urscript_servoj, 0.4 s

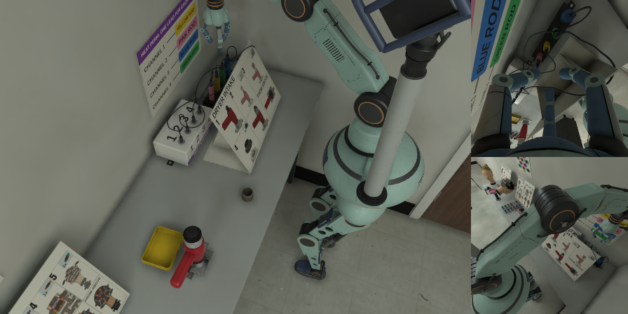R joints 16 44 59 2 74 157, 607 -172 288, -2 1 -100, -99 -11 2, 37, tips 0 -26 147, 23 13 146, -23 13 147. Torso joints 314. Base. Camera 54 960 1276, 23 -54 -81, -92 -39 0
servoj([0.2797, 0.7606, 1.0245, 0.0285, 1.2964, 2.7402])
rq_move(189)
set_thumb([0.000, -0.026, 0.147])
set_index([0.023, 0.013, 0.146])
set_middle([-0.023, 0.013, 0.147])
set_torso([0.314])
set_base([0.000, 0.000, 0.0000])

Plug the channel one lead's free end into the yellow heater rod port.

servoj([0.2828, 0.7371, 1.0101, 0.0284, 1.3383, 2.7378])
set_index([0.023, 0.014, 0.146])
